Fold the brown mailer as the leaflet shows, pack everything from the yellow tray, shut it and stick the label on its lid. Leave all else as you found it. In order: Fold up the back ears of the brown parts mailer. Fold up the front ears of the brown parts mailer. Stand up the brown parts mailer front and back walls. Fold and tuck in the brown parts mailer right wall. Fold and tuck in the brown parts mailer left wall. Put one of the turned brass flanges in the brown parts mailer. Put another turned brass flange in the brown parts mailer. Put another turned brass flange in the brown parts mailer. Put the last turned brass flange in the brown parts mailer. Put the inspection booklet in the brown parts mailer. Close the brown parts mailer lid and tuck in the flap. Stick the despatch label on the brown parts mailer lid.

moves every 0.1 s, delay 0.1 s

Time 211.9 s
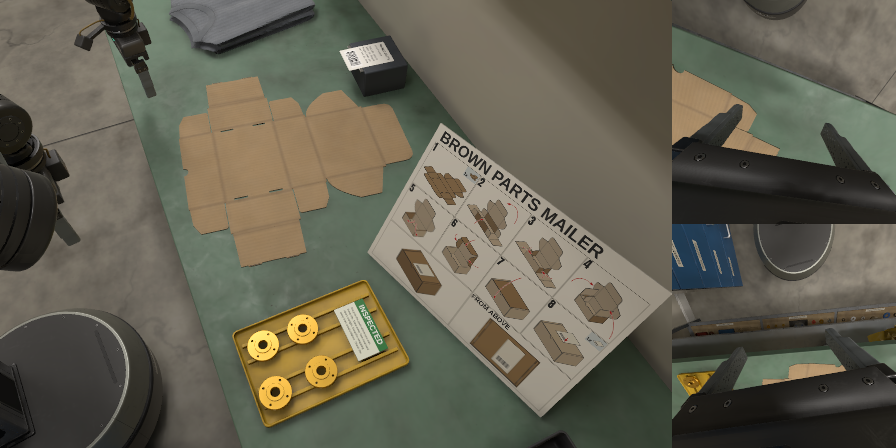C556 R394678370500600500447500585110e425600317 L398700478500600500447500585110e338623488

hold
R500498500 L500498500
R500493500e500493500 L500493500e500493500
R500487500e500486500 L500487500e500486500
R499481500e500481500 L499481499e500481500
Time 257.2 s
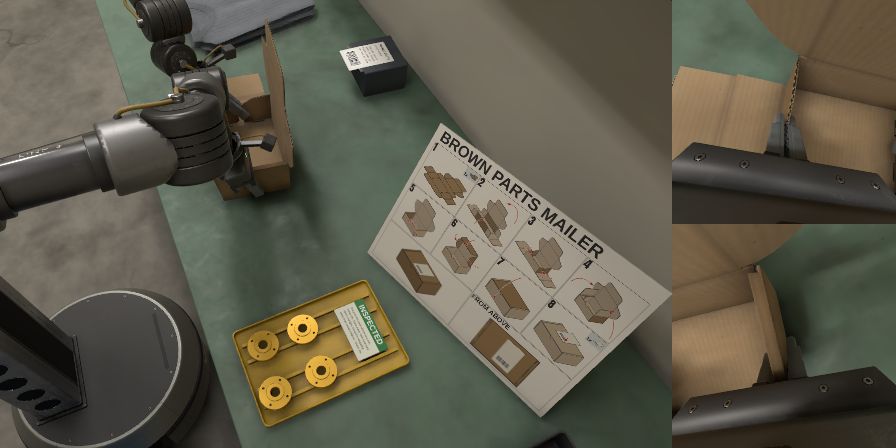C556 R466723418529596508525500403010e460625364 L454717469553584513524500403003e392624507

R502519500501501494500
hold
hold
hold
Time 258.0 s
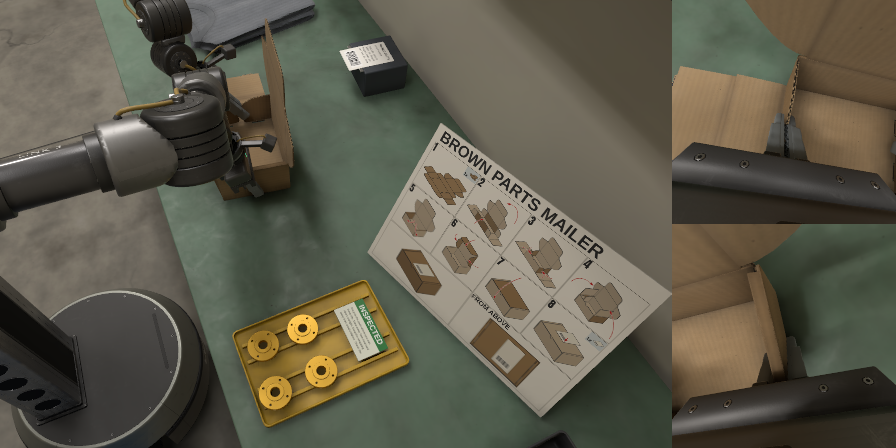C556 R466723418528596508525500403010e460625364 L454717469553584513524501403003e392624507

hold
R502518500501500493509
R502518500501500492500
R502518500502500491500
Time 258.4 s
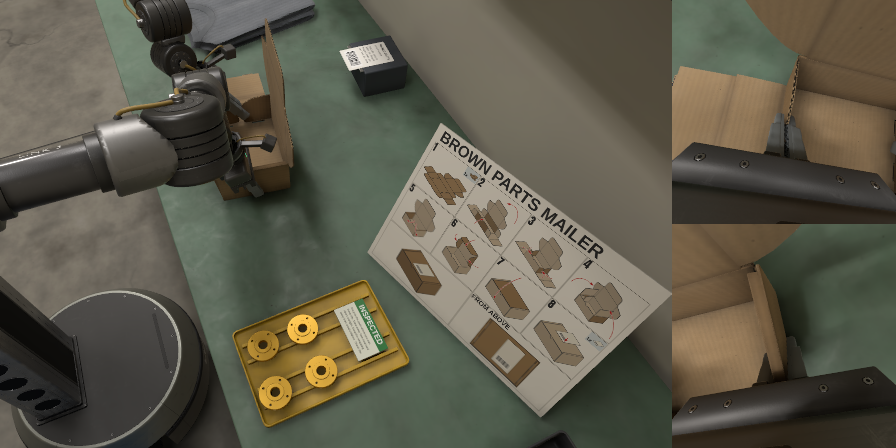C556 R466723418528596508525500403010e460625364 L455717469553584513524501403003e392624507

R502518500502500490500
R502519500502500490500
R502519500502500490500
R502519500502500490500
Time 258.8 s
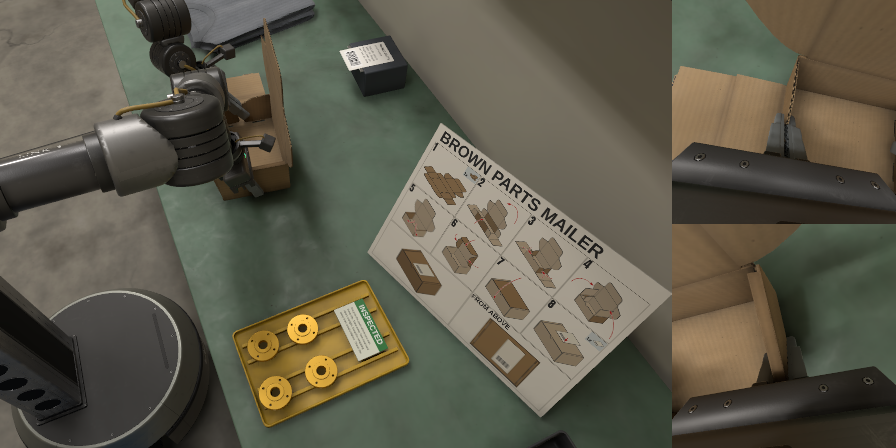C556 R466723418530595508524501403010e460625364 L455717469554583513523501403003e392624507

R502519500502500490509
hold
hold
hold
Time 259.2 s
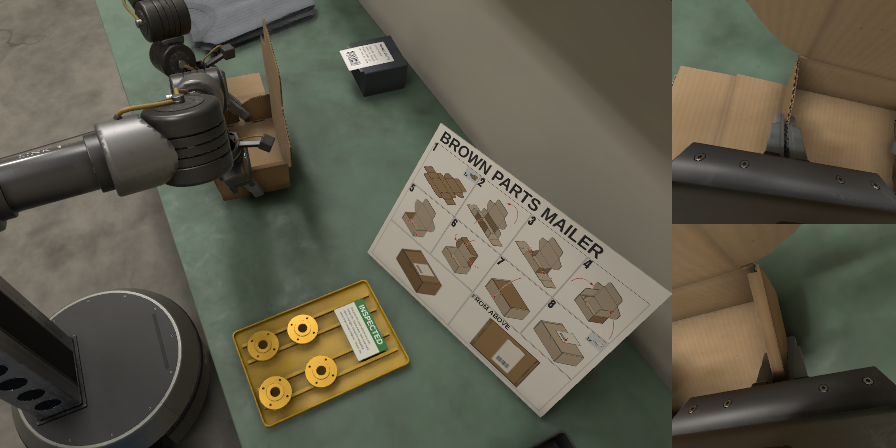C556 R466723418530595508524501403010e460625364 L455717469554583513523500403003e392625507

hold
hold
hold
hold
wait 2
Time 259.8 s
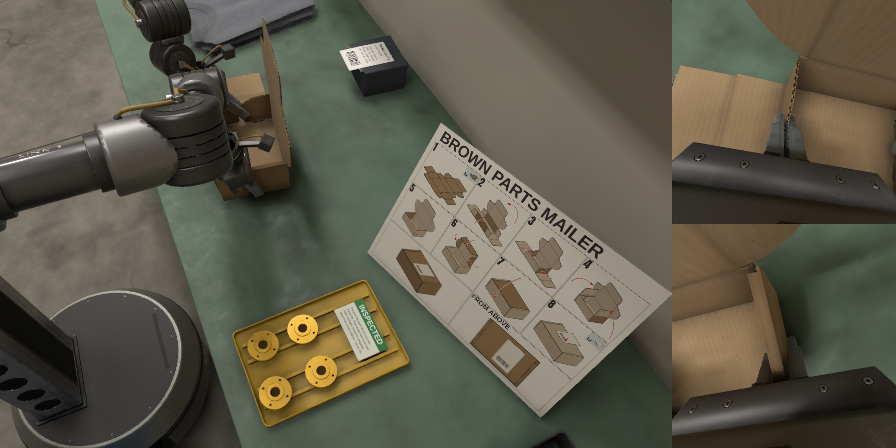C556 R466723418531595508524501403010e460625364 L455717469554583513523500403003e392625507

hold
hold
hold
hold
hold
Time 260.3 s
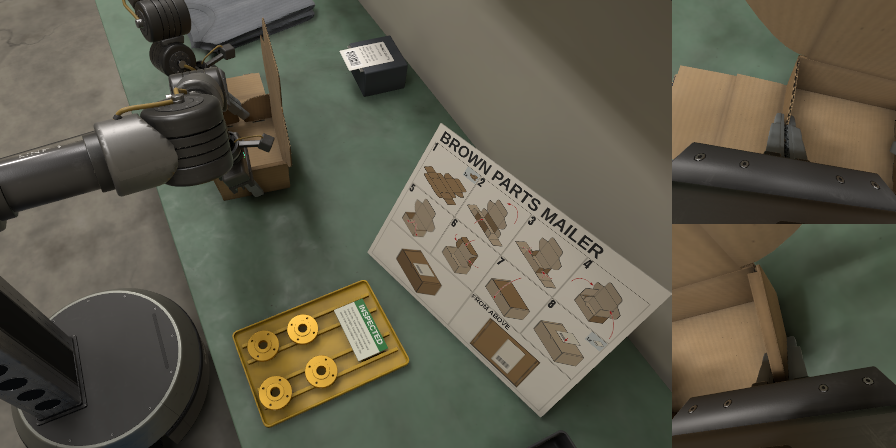C556 R466723418531595508524501403010e460625364 L455717469554583513523500403003e392625507

hold
hold
hold
hold
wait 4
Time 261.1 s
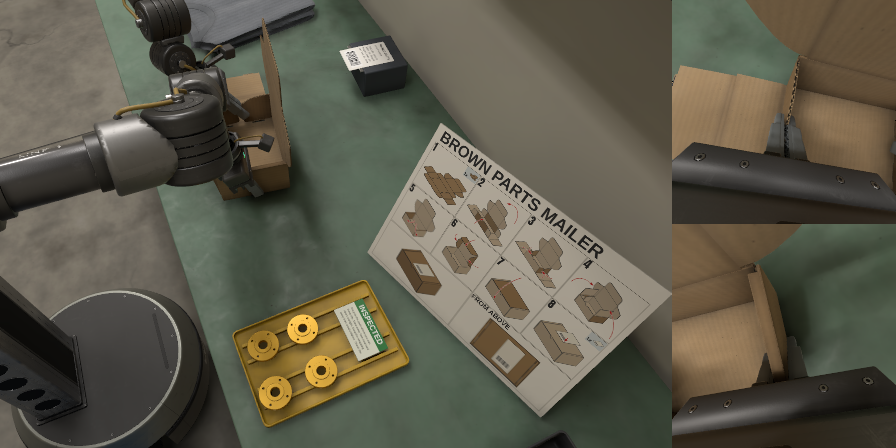C556 R466723418531595508524501403010e460625364 L455717469554583513523500403003e392624507

hold
hold
hold
hold
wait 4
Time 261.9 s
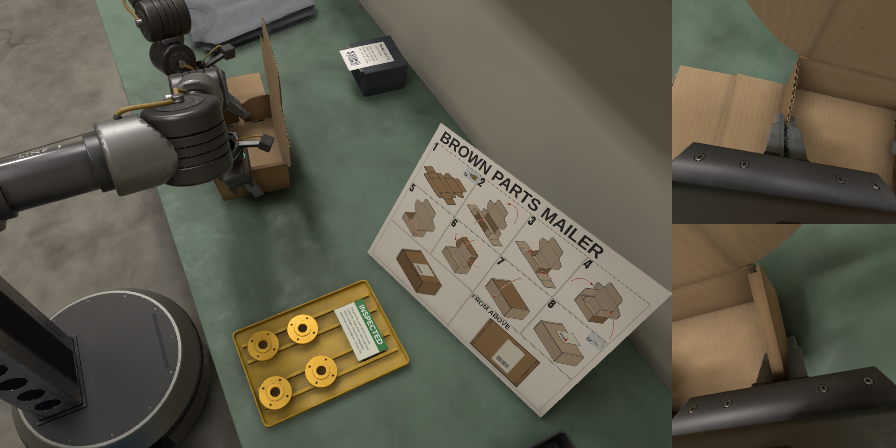C556 R466723418531595508524501403010e460625364 L455717469554583513523500403003e392624507

hold
hold
hold
hold
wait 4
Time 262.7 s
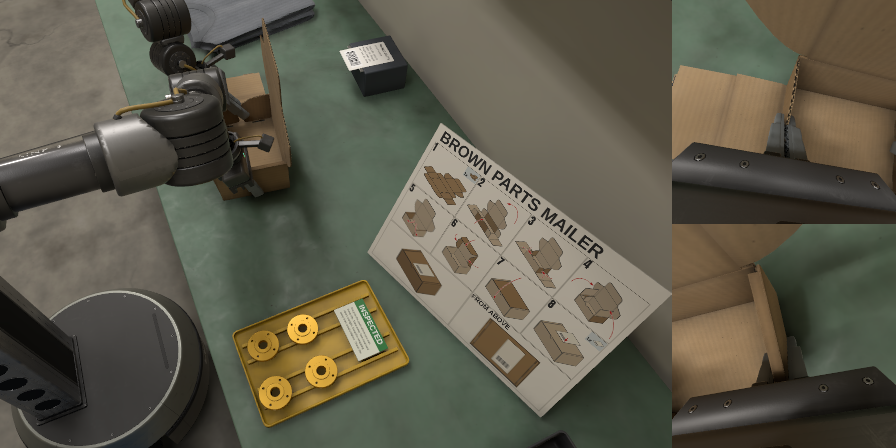C556 R466723418531595508524501403010e460625364 L455717469554583513523500403003e392624507

hold
hold
hold
hold
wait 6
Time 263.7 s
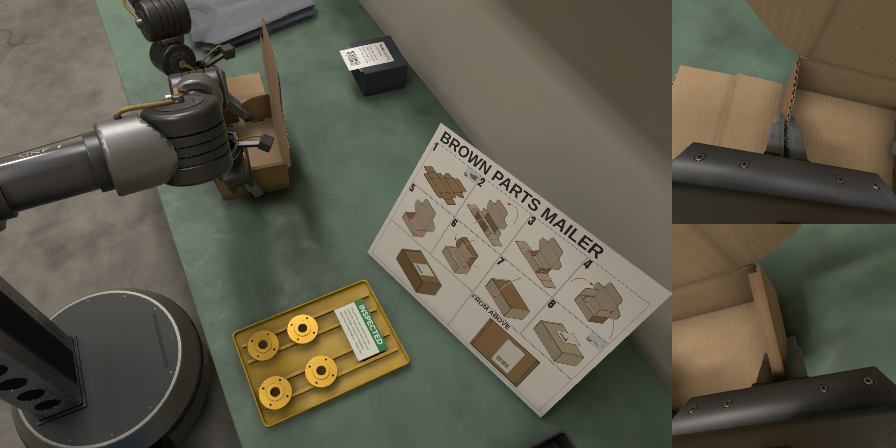C556 R466723418531595508524501403010e460625364 L455717469554583513523500403003e392624507

hold
hold
hold
hold
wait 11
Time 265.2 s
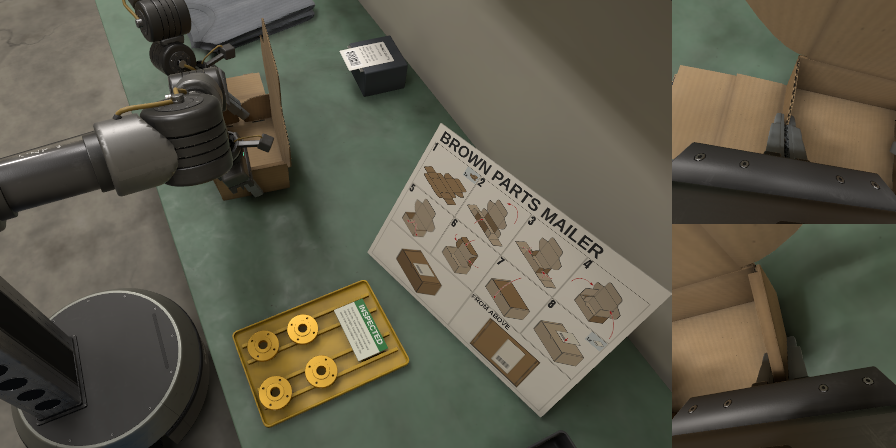C556 R465723418531595508524501403010e460625364 L454717469554583513523500403003e392624507

hold
hold
hold
hold
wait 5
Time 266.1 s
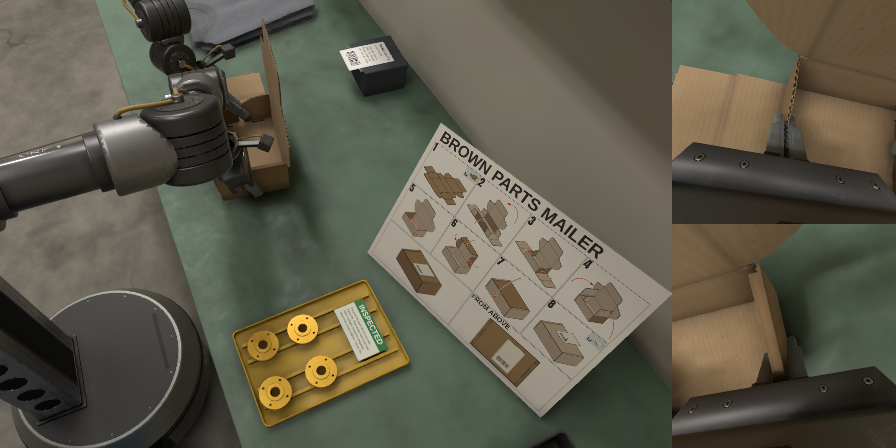C556 R465723418531595508524501403010e460625364 L454717469554583513523500403003e392624507

hold
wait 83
R504514500501499492500
R504508500501499494500
R504502500501499495500
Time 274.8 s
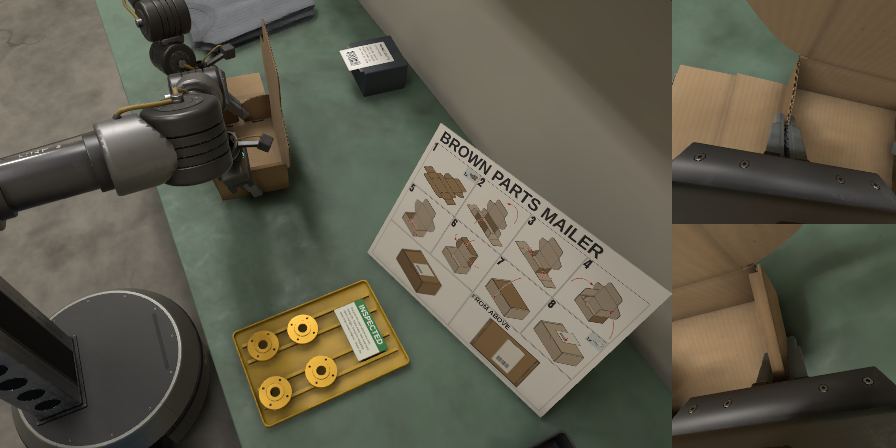C556 R465723418531595508524500403010e460625364 L454717469553583513523500403003e392624507

R504497500501499497500
R503497500
hold
R499500500500500499500
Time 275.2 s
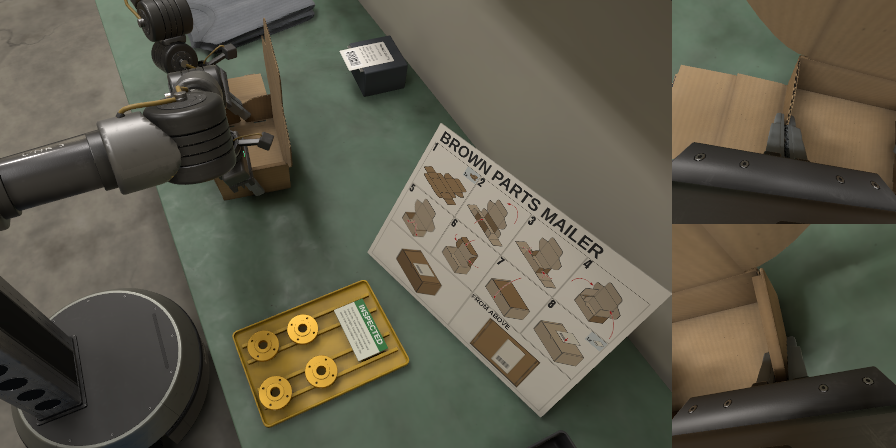C556 R466722418532594508524500403010e461624364 L455717469553584513523500403003e392624507

hold
R500500501500500499490 L499501500500500501514
R501501501
R502501500
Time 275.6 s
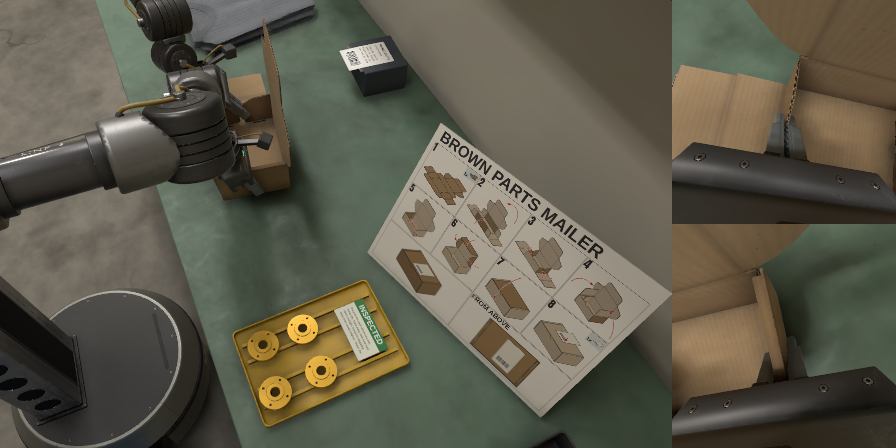C556 R466722418533594508524500403010e460624364 L455717469554584513523500403003e392624507

R502501499
R503501499 L500497500
L498481501497500502500
R501501499 L495464502494500505483e493470512
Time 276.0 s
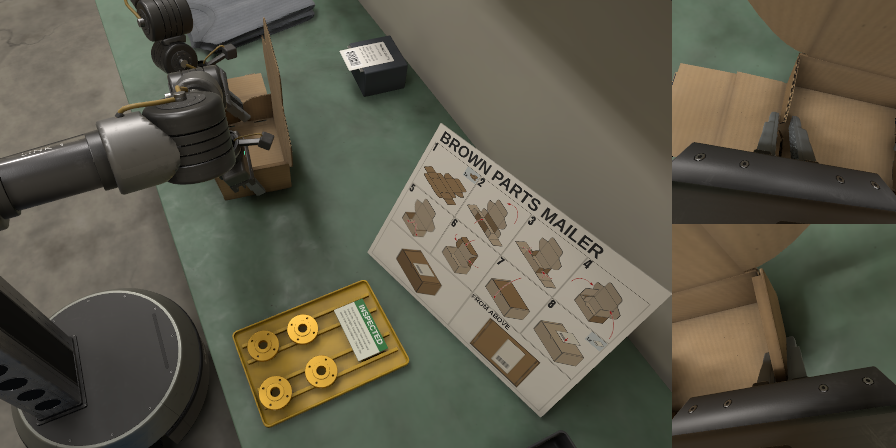C556 R467722418533594508524500403009e460624364 L455717469553584512523500403017e392624507

R502500493 L494461507489500506500e482469519
R503500485501500500500 L494469513484501505500e470479528
R506501476503500500500 L493483523478501505500
R508501470504500501500 L493495531474502504500
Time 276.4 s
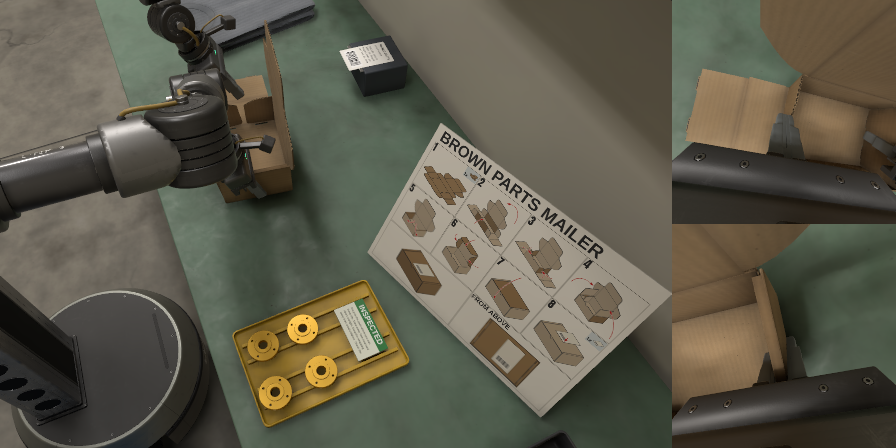C556 R468722415533594509524501403009e462624361 L453703472547588499523487404000e385613515

R507501472504500501500e512496465 L492506538474503502500
R505500479505500501500 L492513543476502499500
R503500488505500501500 L490522546479501497500
R502500496505500501500 L489529544483500496500
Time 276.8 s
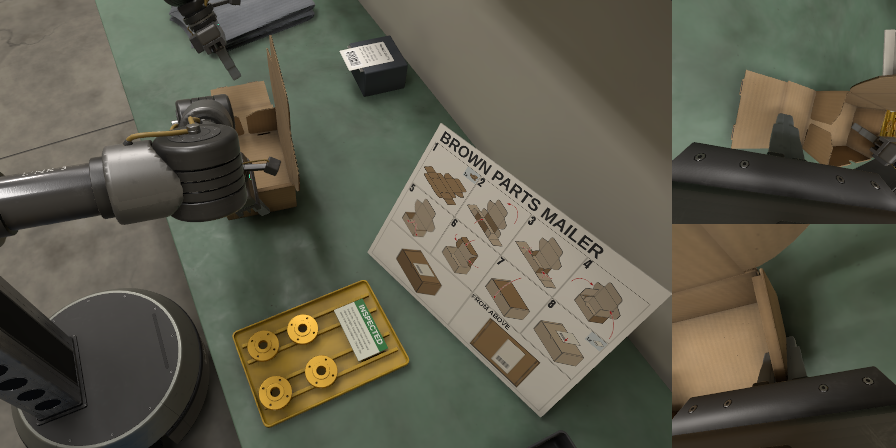C556 R470722404531594514524507403009e467622347 L450704486544584467521454414000e365619527

L493534527489500497500
R500500500502500500500 L498535508494500499500
L504527485
R501501499500500500500 L507514472
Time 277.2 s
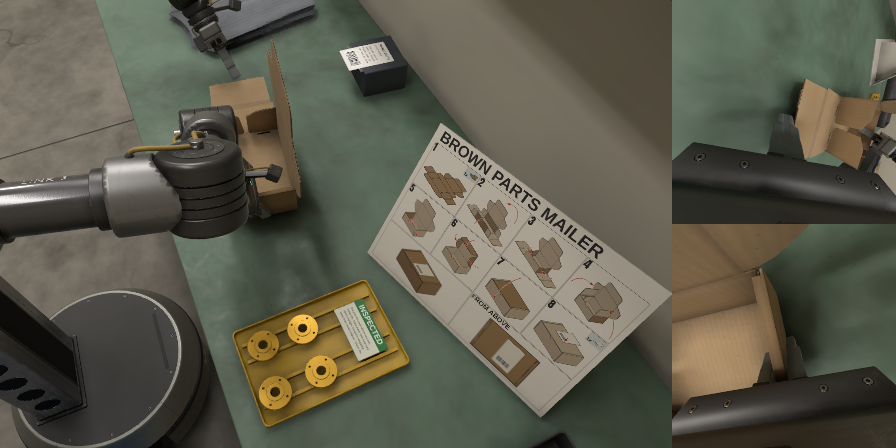C556 R471722403531593518524511404009e468623342 L447717498547574452519439423000e359631528

R500501499497500499500 L508497466
R500501500494500498500 L506485469500500499500
R498500507495500497500 L507476468e508488499
R498500508496500497500 L507473472500500500524
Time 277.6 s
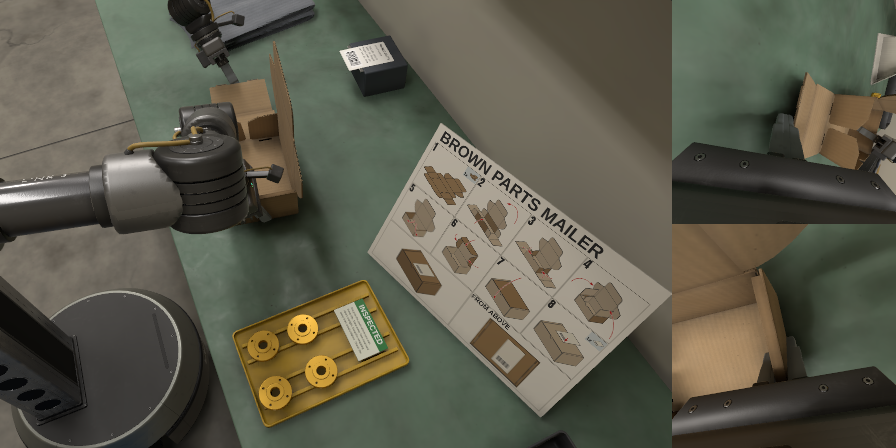C556 R471722402531594512524504403009e467622346 L449717487547574452519439423000e362633527

L507471473
L507471471501500500540
L507473472503500501536
L507476472504500501540
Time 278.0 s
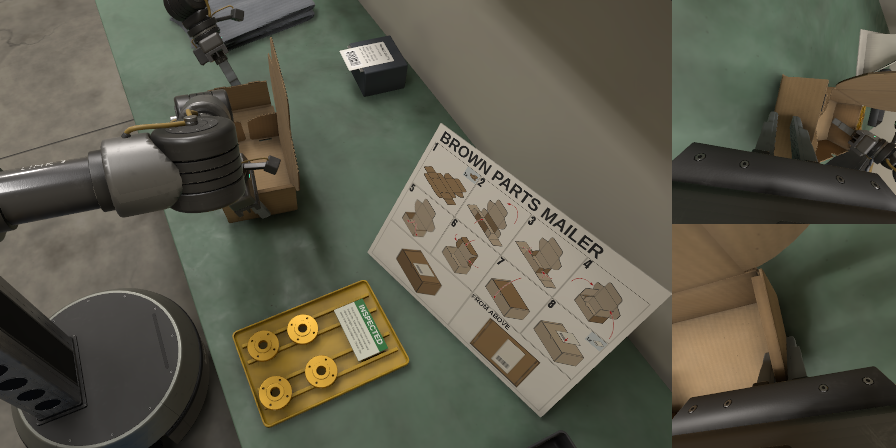C556 R471722403533594508523500403009e466622351 L452706476547574453519439423026e365627526

L508482470504500501529
L508490467503500501500
L508502465505500501500
L508512467507500502500e531500479
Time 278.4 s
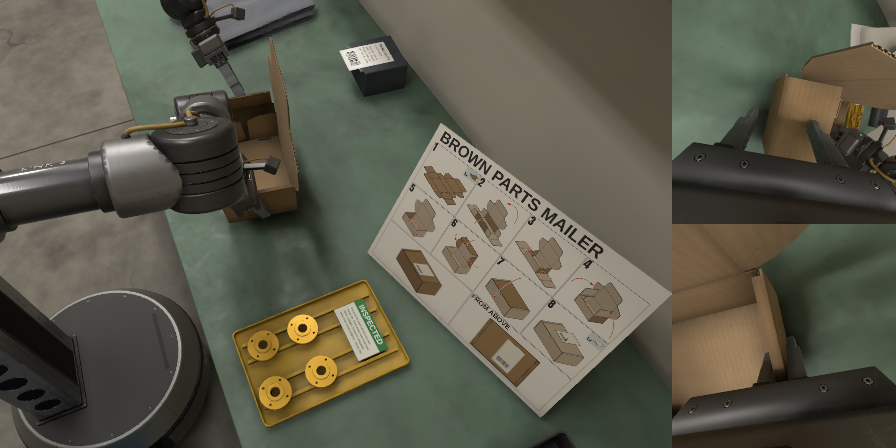C556 R471722404533594508524500403009e466622351 L455698463546578457520444420069e373622523

L507520472511501503500e535500474
L505525480514501504476e536500470
L504523487520500505500e540494463
L502520495525500506466e543488455
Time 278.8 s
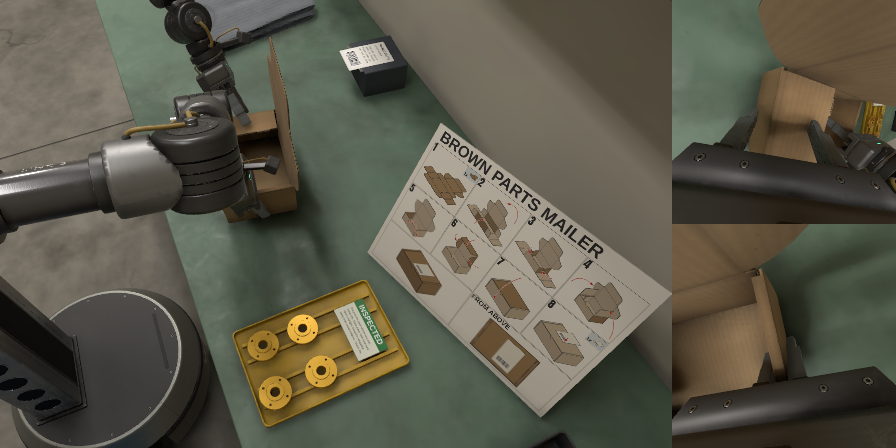C556 R470722404533594508524500403009e466622351 L458705452543585468521457412070e387622513

L501520500526500506500e541488451
L500523502523500505500e534497453
L499529502516500504500e523511464
L499530503509500503490
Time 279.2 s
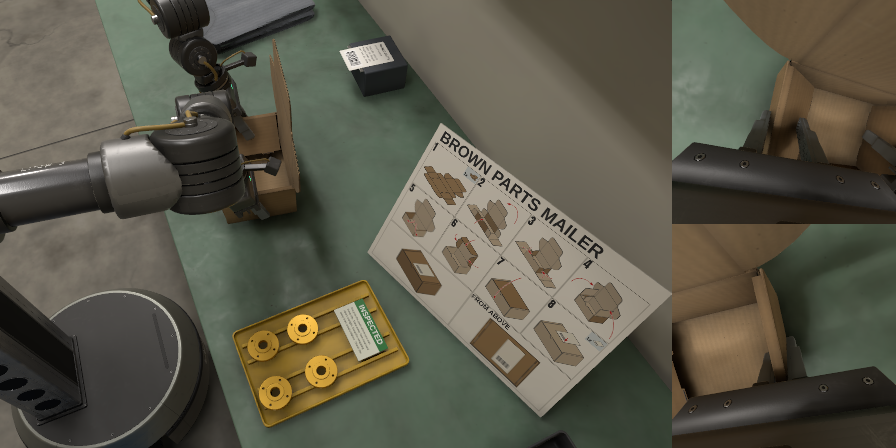C556 R470722403532595507523500403009e466622351 L459713451536593500524491403037e403618494

L499521506504500502488
L498513506500500501472
L498512507
L498512508
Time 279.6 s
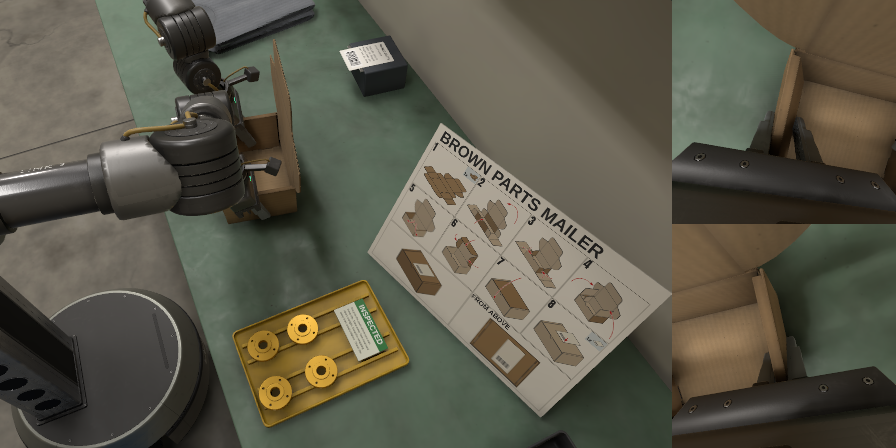C556 R470722403532595507523500403009e466622351 L459719452534594508524499403026e406621490

L498512508
L498513508
hold
L498514507
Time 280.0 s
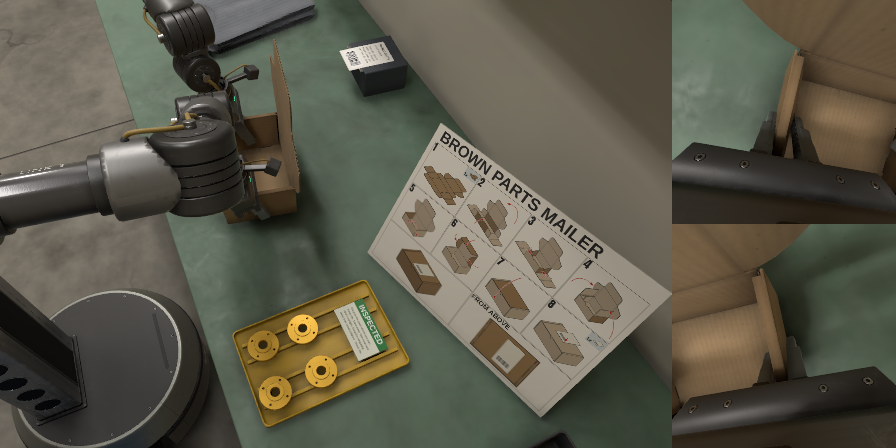C556 R470722403532595508523500403009e466622350 L459719453534594506524497403022e404622492

L498515507
L498517507
hold
hold
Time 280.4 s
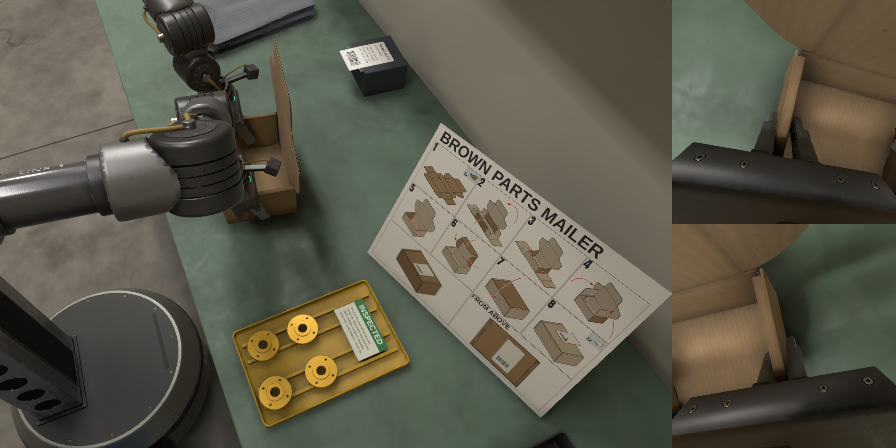C556 R470722403532595508523500403009e466622351 L459719453534594506524497403020e404622492

L498513506
R501500503 L498509505
L499504504
R501501503 L499500503
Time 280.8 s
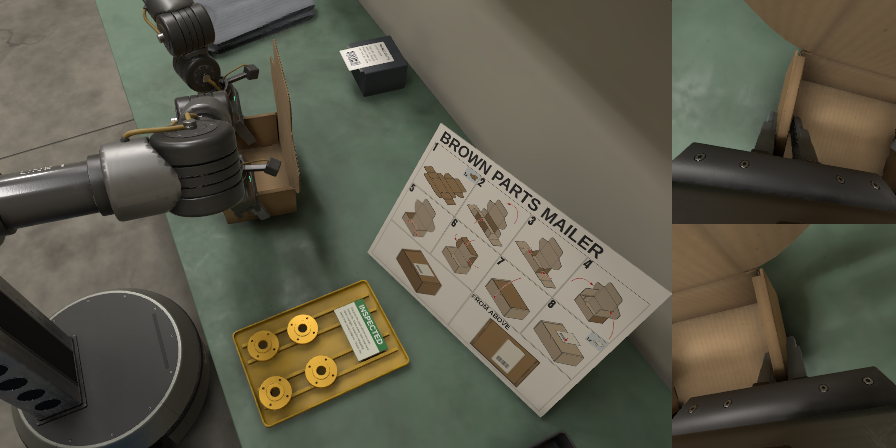C556 R470722403532595508523500403009e466622351 L459719453534594506524497403020e404622492

L499499503
R501501501 L499500502
L500501501
hold
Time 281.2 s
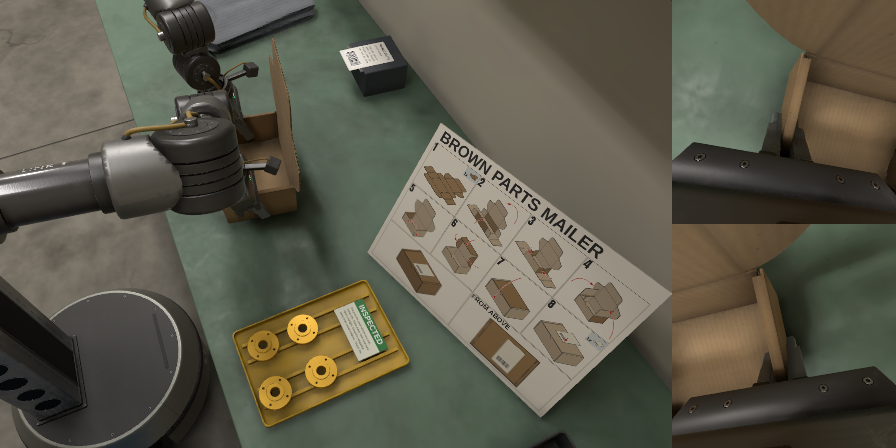C556 R470722403532594508524500403009e466622351 L458718455534594508524499403009e404621492

hold
hold
L500502500500500500509
L500503501
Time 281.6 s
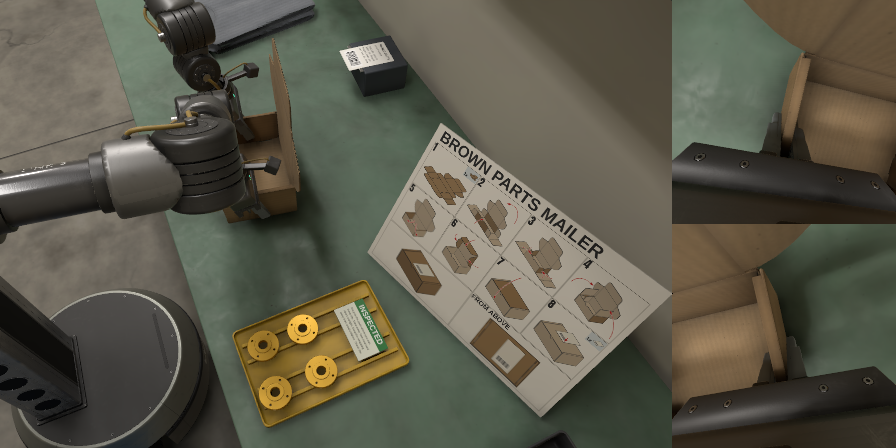C556 R470722403532594508523500403009e466622351 L458718455533594509524500403009e405621491

L500506501
L500508501
L500510501
L500511501499500500509
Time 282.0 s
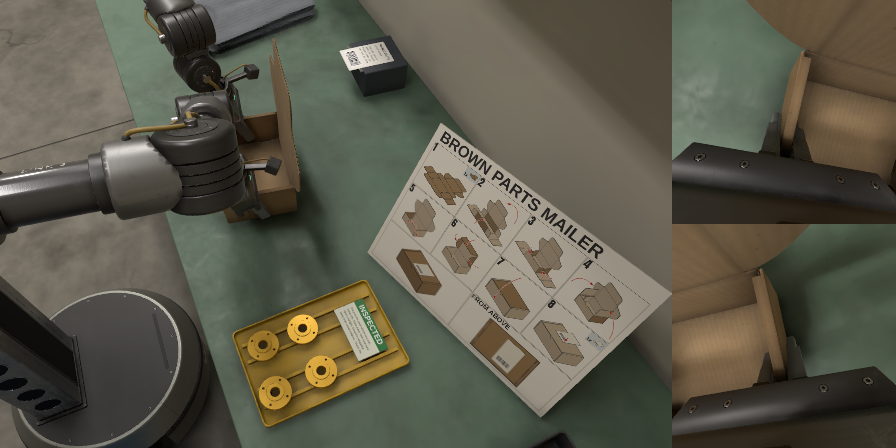C556 R470722403532595508523500403009e466622351 L458720455534594509524501403010e405621491

L500514501
L500515501
L500516501500499499500
L501518501501499497500
